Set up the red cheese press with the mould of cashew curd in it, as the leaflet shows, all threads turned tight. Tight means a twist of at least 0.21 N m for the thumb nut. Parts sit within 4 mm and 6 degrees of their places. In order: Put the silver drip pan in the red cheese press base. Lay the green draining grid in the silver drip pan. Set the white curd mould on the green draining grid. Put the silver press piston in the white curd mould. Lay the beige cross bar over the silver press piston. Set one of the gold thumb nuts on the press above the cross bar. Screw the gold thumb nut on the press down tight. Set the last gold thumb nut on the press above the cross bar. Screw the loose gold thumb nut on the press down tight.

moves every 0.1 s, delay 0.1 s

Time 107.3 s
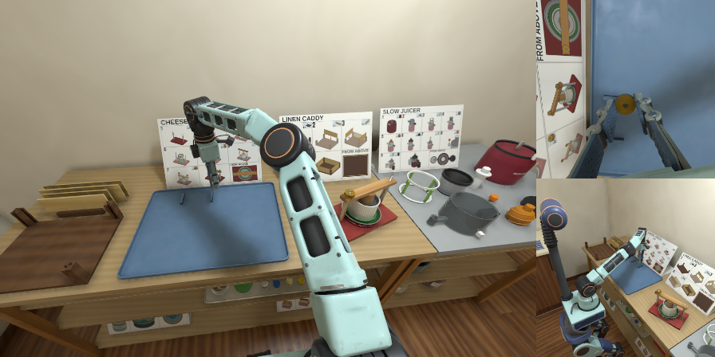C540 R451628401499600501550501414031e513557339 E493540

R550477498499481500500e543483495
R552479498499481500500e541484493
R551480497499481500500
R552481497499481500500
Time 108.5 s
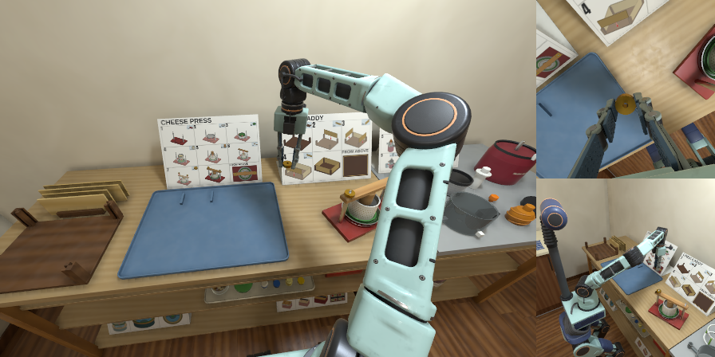C540 R520605398500600499599500483031e565540323 E493540

R554490495501482500500
R555491494501481500500
R555493495500481500500
R555495494500481499500
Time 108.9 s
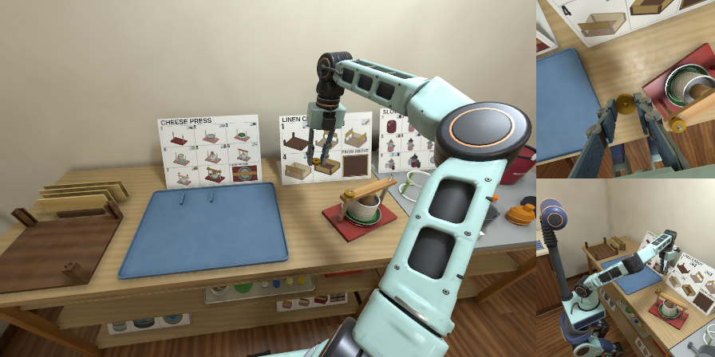C540 R544600396499600499599501512031e577541315 E493540

R554496494501481499500
R555497494501481500500
R555499494500482500500
R555501494500482499500
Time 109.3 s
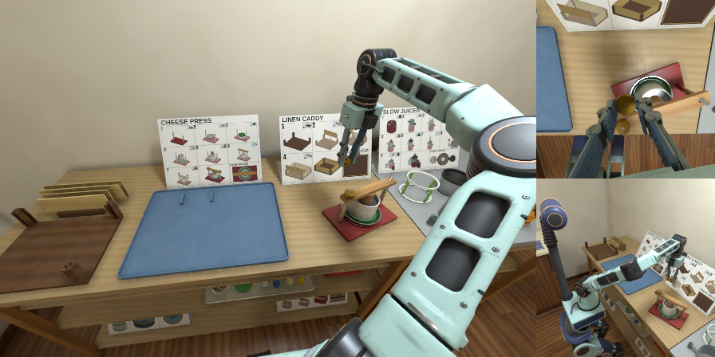C540 R569598393499600500592501540031e587543309 E493540

R555504494501481499500e518514492
R554507494501481500500
R554511495500482499500
R550513495500483499500
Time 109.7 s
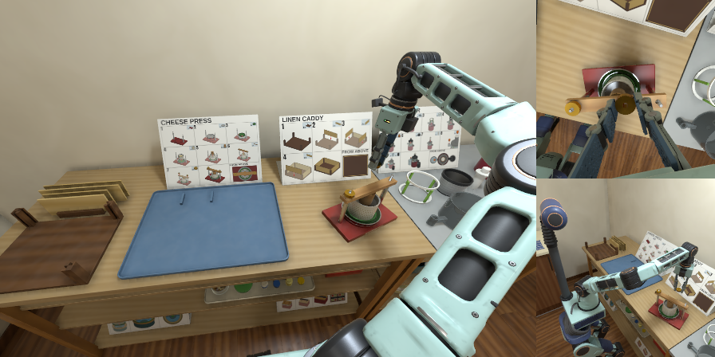C540 R593600391499600500577501564031e595549305 E493540

R539514496500486499500
R527512498500489499500
R513507499
R504502500
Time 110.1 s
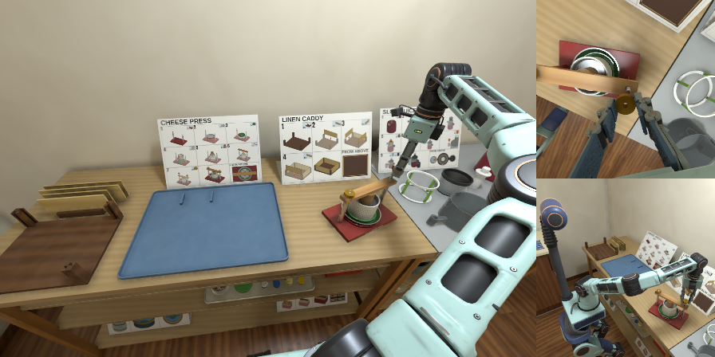C540 R610605389499600500561501579031e598555305 E493540

hold
hold
R494500506500500499500
R490501510
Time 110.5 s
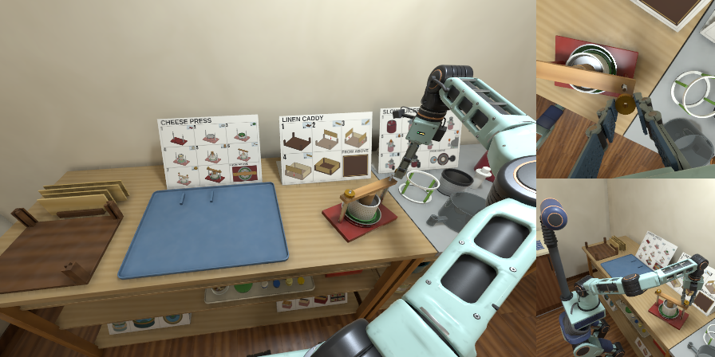C540 R612606389500600500561500579031e599555305 E493540

R491504509500500498500
R496506504
R499507501
R500508500
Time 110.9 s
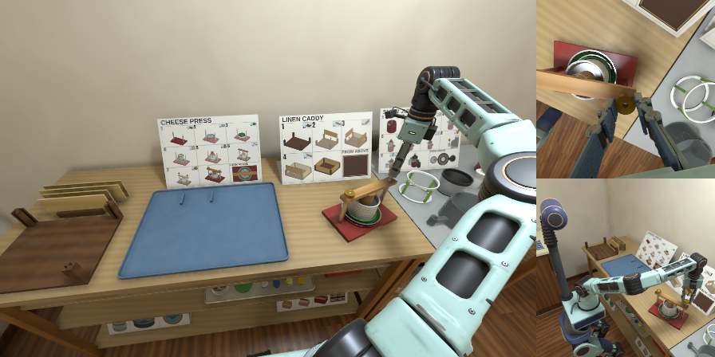C540 R608608393502600500561499580031e597555307 E493540

R500508500
R500509500
R500509500
R500508500
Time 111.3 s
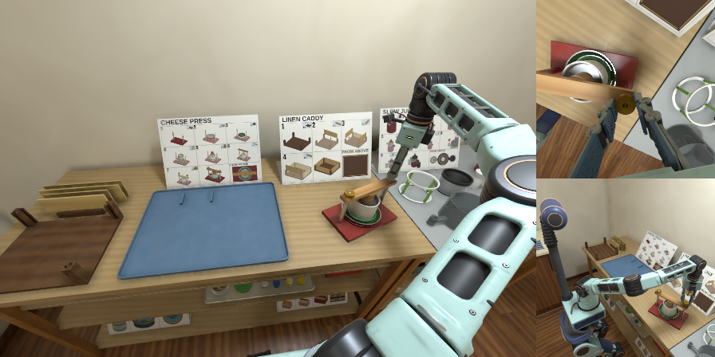C540 R608611393502600500561499579031e598557307 E493540

R500504500
R500501500
hold
hold
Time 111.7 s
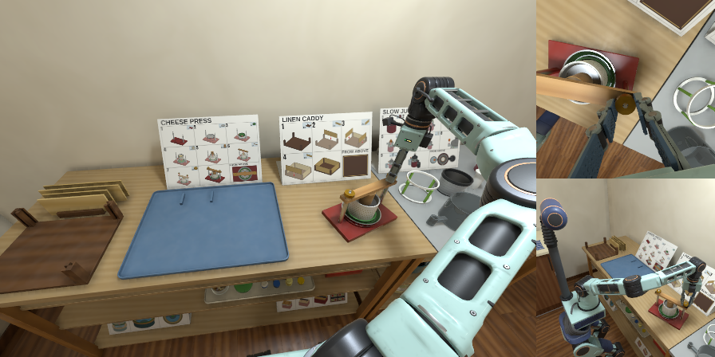C540 R609613393502600500561499579031e599557307 E493540

R500501500500521500500
R500501500501542500500
R500501500501549500500
R500501500500550500500e498497500
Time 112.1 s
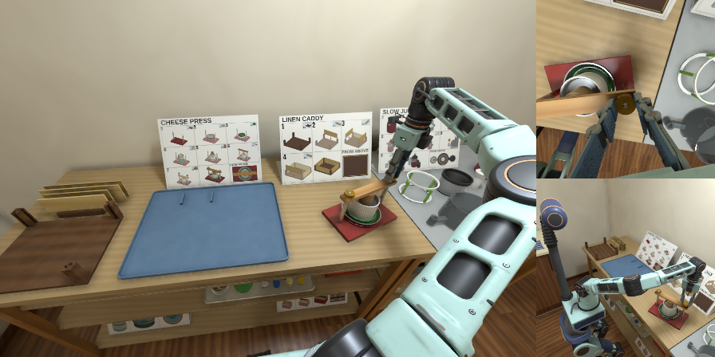C540 R609613393502600500587499549031e598556307 E493540

R500501501500550500500
R500500501501550500500
R500500501501550500500
R500500501501550500500
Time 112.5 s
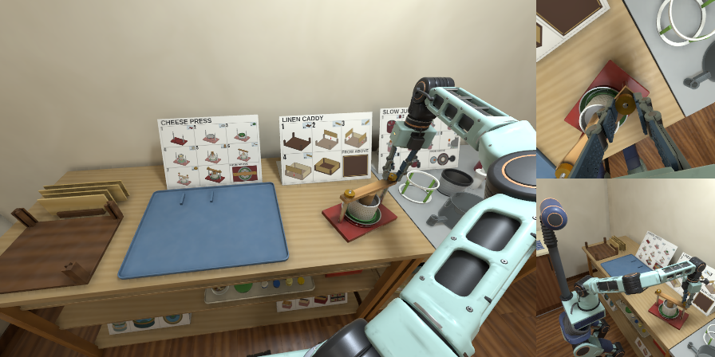C540 R608614393502600500597498475031e597554306 E493540

R500500501500550500500
R500500501500550500500
R500500500501551500500
R500500500501550500500
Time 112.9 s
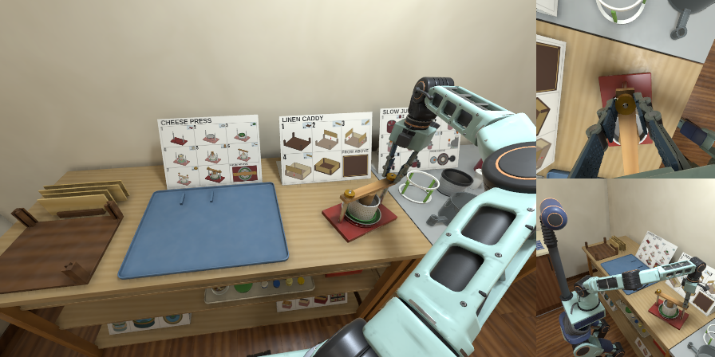C540 R608614393501600499552499415031e595551307 E493540

R501500500501550500500e497495500
R501500500501550500500
R501500500501551500500
R500500500501550500500
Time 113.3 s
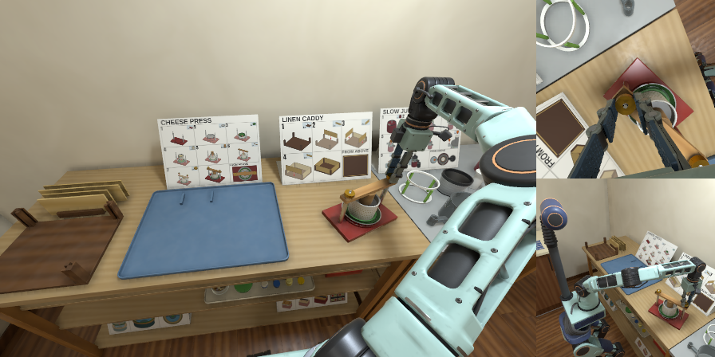C540 R608614393501600500479500402031e593548307 E493540

R500500500500550499500
R500500500500550499500
R500500500501550500500
R500500500501547500500
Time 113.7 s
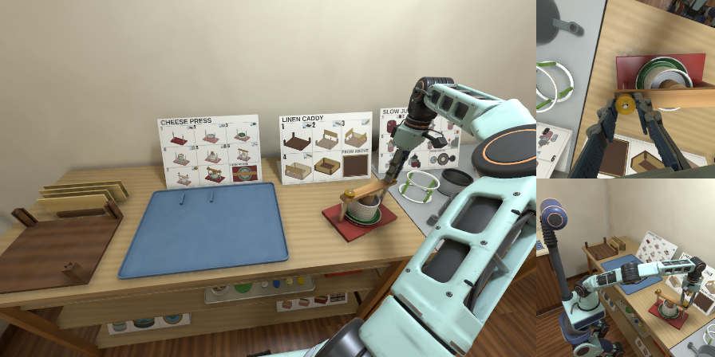C540 R608614393501600500417501444031e589545307 E493540

R500500500500529499500
R500500500500510499500
R500500500500502500500
hold
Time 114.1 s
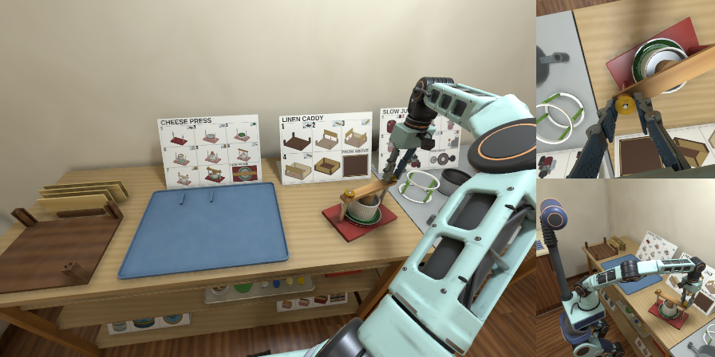C540 R608614393501600500403501477031e587542308 E493540

hold
R500500500500498500511
R500500500500493500500
R500500500500476500500e506505499
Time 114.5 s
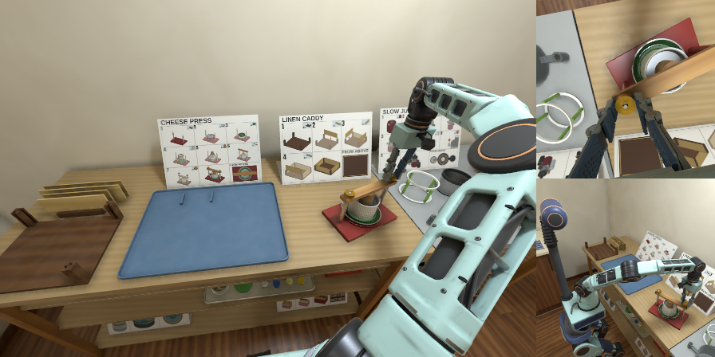C540 R608614393501600500403501475035e587543308 E493540

R500500500499458500500
R501499500499450500500
R500499500500448500500
R500500500500448500500
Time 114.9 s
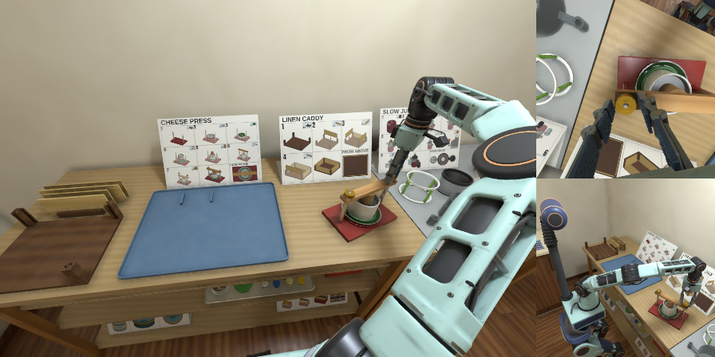C540 R608613393501600500436500423042e590545307 E493540

R500500500500448500500
R500500500500449500500e508509498
R500500499499449499500
R500500500499448499500
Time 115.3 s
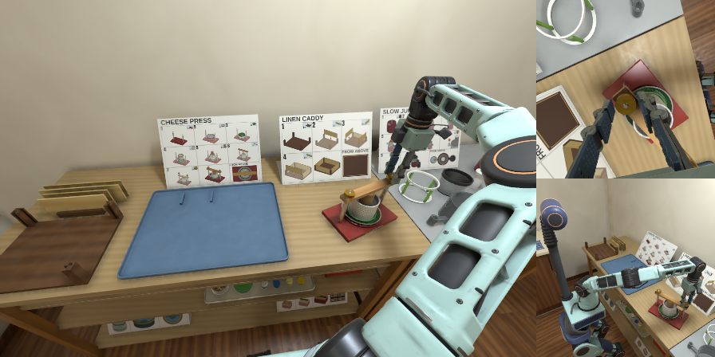C540 R608613393501600500510500400042e593548306 E493540

R500500500500448500500
R501500500500449500500
R500500500499449500500
R499500500499448500500
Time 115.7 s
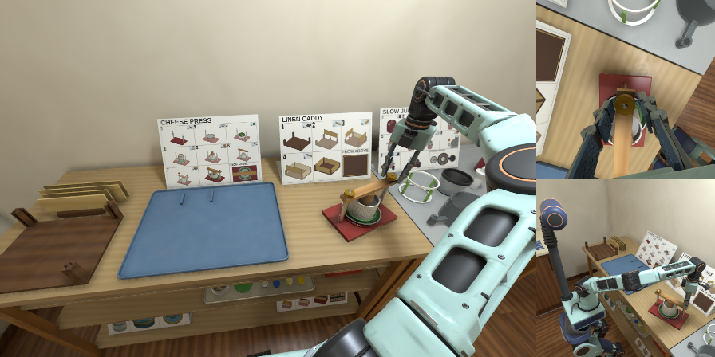C540 R609613393502600500577499437042e595551306 E493540

R499501500500448500500
R500501500500448500500e507509500
R500500500499449500500
R501500500499449500500
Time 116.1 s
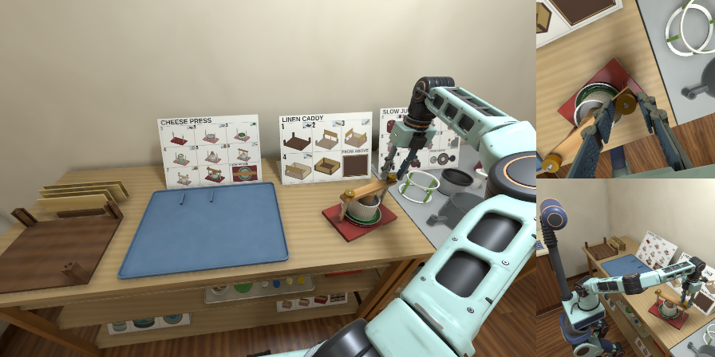C540 R608613393502600500599498511042e597554306 E493540

R501500500500449500500
R500500500500448500500
R500500500499448500500
R499500500499449500500
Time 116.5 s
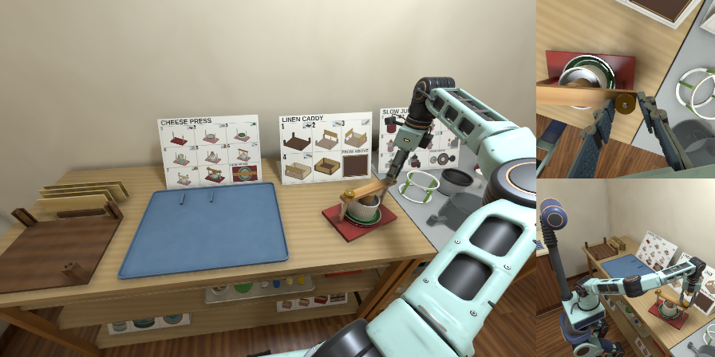C540 R609613393502600500563499578042e599557306 E493540

R500501500500449500500
R500500499500449500500e505509500
R500500500499448500500
R500500501499449500500
